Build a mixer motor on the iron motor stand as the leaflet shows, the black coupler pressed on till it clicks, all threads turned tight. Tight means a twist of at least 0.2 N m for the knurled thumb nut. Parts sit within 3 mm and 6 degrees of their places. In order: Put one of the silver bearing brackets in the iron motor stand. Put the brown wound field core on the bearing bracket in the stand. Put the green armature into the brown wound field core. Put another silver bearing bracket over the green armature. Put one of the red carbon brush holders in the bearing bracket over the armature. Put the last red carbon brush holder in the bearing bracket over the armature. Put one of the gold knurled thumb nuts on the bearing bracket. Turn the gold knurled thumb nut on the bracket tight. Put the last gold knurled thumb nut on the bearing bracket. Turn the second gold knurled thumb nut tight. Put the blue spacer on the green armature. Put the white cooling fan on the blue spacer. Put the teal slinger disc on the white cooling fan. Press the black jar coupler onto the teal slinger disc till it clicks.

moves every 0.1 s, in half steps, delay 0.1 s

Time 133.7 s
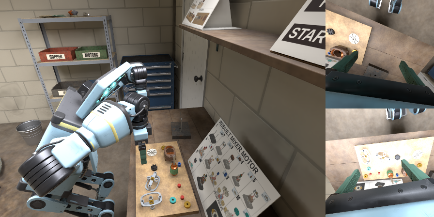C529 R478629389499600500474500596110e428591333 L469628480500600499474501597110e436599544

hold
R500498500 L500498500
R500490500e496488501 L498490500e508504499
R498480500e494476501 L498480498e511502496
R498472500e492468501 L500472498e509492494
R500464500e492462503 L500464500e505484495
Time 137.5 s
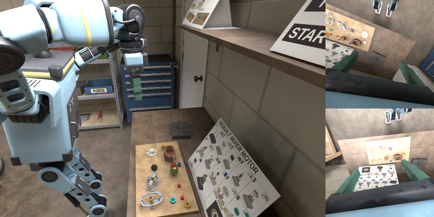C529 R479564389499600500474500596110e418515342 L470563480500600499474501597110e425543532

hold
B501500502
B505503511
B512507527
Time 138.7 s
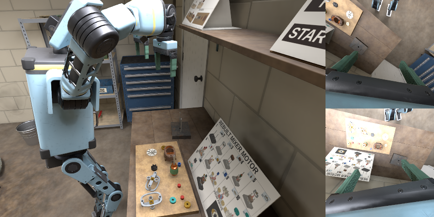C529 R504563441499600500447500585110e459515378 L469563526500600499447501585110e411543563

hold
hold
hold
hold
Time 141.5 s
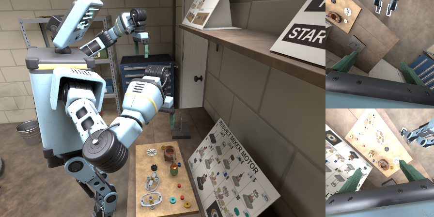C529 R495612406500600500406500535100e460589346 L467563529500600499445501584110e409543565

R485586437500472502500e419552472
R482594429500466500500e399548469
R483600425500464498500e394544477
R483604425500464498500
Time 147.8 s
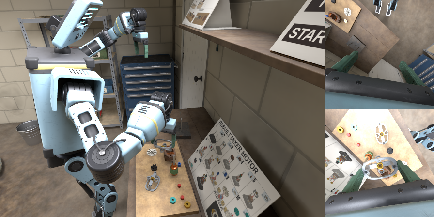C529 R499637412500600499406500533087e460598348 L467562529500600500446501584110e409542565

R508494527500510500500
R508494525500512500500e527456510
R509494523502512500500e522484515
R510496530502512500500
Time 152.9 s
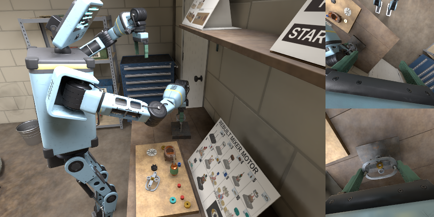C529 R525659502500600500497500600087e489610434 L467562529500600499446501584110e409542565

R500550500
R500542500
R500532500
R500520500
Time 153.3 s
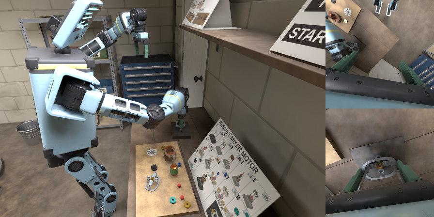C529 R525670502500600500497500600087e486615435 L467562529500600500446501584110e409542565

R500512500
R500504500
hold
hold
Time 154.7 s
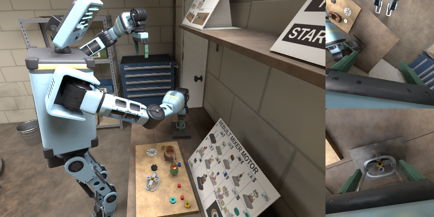C529 R525669502499600499497500600100e487614436 L467562529500600499446501584110e409542565

R500420500e519466493
R500420498
R496430487500498500500
R490444468
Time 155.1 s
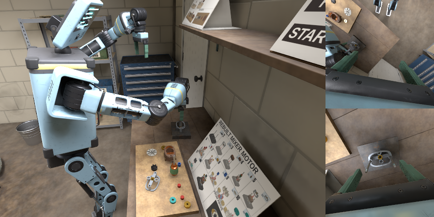C529 R525650501500600500496500600100e491607433 L467562529500600499446501584110e409542565

R483462439500498500500e516490430
R475480409500496500500e520480390
R470498387500494500500e509486370
R465512378500494502500e493500368
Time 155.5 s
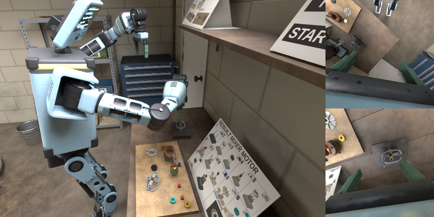C529 R520645483501600500493500600100e494605412 L467562529500600499446501584110e409543565

R465522378500494502500e480504372
R465530380500496502500e472498375
R466534382500496502500
R468540384500494502500
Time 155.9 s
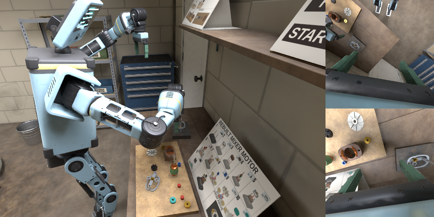C529 R514650460500600500490500600100e490605391 L467562529500600499446501584110e409543565

R471544395500494500500
R474546411500496500500
R481542435
R490534460
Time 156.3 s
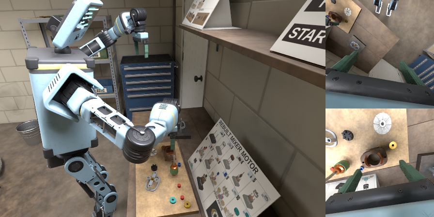C529 R508659439500600500486500599100e480600369 L467562529500600499446501584110e409542565

R495524479
R499516492498498500500
R500510498
R500504500500500500500
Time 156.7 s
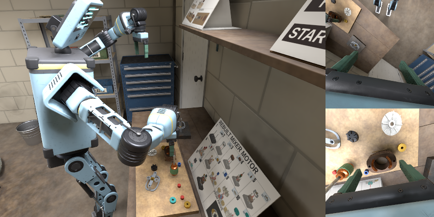C529 R507664435500600500485500599100e477599364 L467562529500600499446501584110e409543565

hold
hold
hold
R501516506500498502500
R501532510
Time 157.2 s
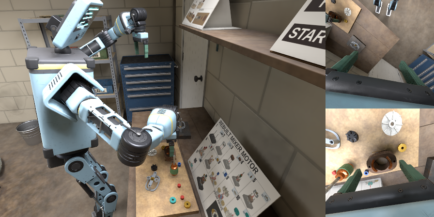C529 R507664435500600500486500599100e478599365 L467562529500600499446501584110e409542565

R499540508500498500500
R500538502
R500532500
R500524500
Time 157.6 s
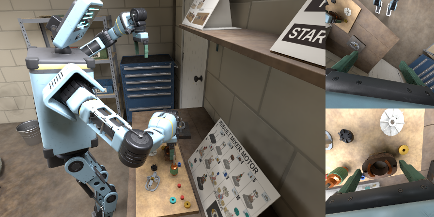C529 R507672436499600500485500599100e478602366 L467562529500600499446501584110e409543565

R500514500
hold
hold
hold
R500500500500500500474
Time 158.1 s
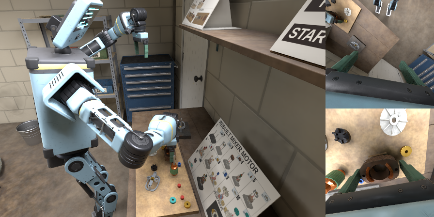C529 R507675437499600500484500599100e477604367 L467562529500600499446501584110e409542565

hold
hold
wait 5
R500490500
R500472500
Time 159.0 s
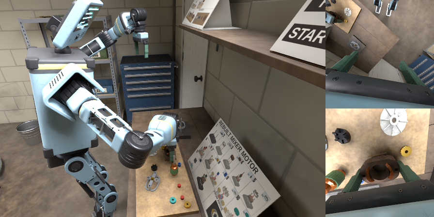C529 R506675436499600500484500599087e477604367 L467562529500600499446501584110e409543565

R504446513
R509426534500502500500
R517414563502504500500
R526418587500504500500
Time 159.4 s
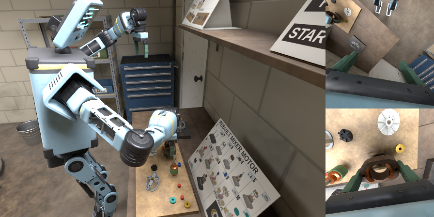C529 R508663441499600500485500599087e481603371 L467562529500600500446501584110e409542565

R528430601500506500500
R531442608500506500500
R532450612500506500500
R532456614500506500500
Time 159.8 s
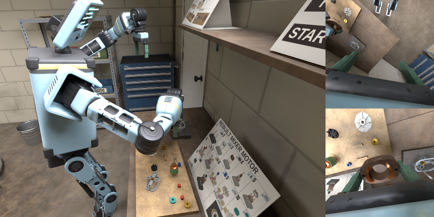C529 R514651460499600500489500599087e488606387 L468562529500600500446501584110e409542565

R532464616502508498500e528478615
R534470618502508498500e522466614
R533480610500506498500e512470611
R527494595500506498500e502480601
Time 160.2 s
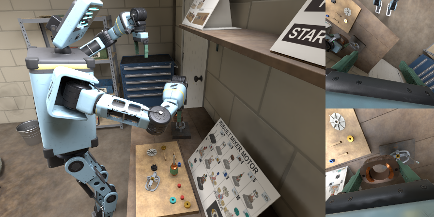C529 R521643485499600500494500600087e494603413 L467562529500600500446501584110e409542565

R520502572e495488576
R514508546502502498500e493492548
R507514521
R505510507
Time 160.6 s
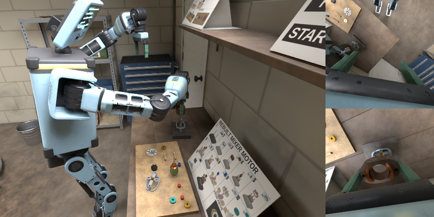C529 R525645501500600500498500600087e494600432 L467562529500600500446501584110e409542565

R502506502
hold
hold
hold
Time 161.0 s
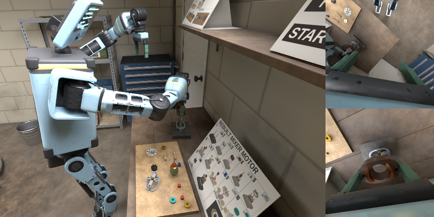C529 R526646502500600500497500600087e494600432 L468562529500600499446501584110e409542565

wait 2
R500498500
R500504500500500502500
R498508500500498502500
R498508500500498502500
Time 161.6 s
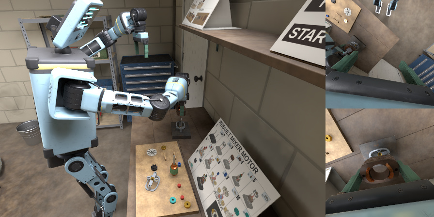C529 R526647502499600500498500600087e493600432 L467562529500600499446501584110e409542565

R500506500
R500508500
R500508500
R500508500
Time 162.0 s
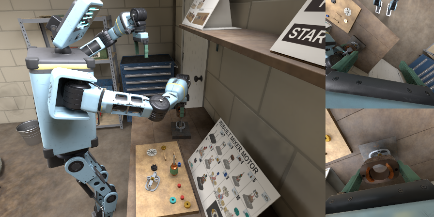C529 R526649502499600500497500600087e493601432 L468562529500600499446501584110e409542565

R500508500
R498508498
R498504500
R500498500
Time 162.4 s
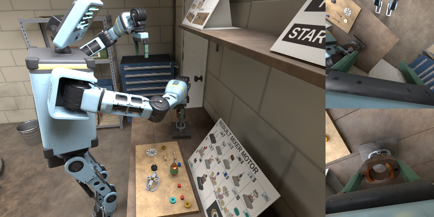C529 R526652502499600500497500600087e493603432 L468562529500600499446501584110e409542565

hold
hold
R500508500
R500520500
R498534500
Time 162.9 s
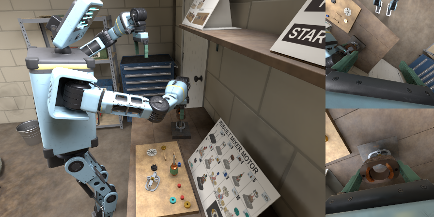C529 R526653502499600500497500600087e492603433 L467562529500600499446501584110e409542565

R498540500
R500544500
R500542500
R500534500
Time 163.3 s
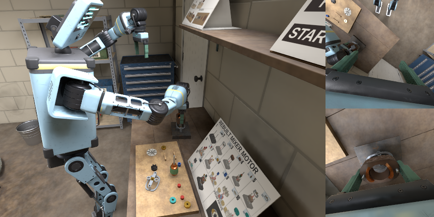C529 R526662502498600500497500600087e491607433 L468562529500600499446501584110e409543565

R500524500
R498514500
R498508498
hold
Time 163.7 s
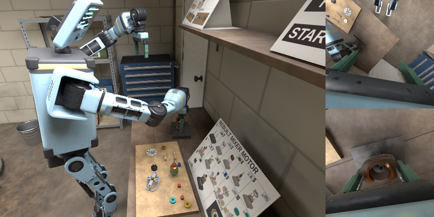C529 R526669502499600500497500600087e489610434 L467562529500600499446501584110e409542565

R500500500
hold
hold
R500496500500500500500
hold
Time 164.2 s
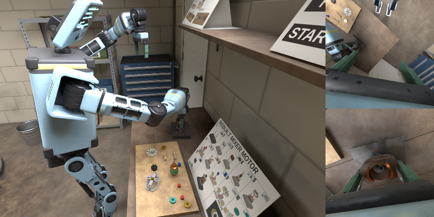C529 R526669502499600500497500600087e489610434 L467563529500600499446501584110e409543565

hold
hold
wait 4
R500500500500500500510
R500500500500500500507
